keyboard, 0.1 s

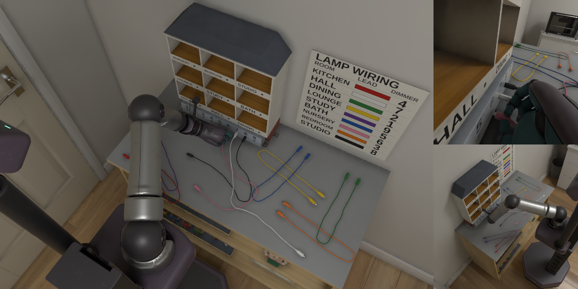R -24 1314 853, 41 85 33, 84 -21 -50, 0, tips 18 36 106, 19 56 108, 7 45 63, -10 43 56, -22 42 51. Base. Camera 1327, -4 85 52, 100 5 0

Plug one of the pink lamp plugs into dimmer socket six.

-
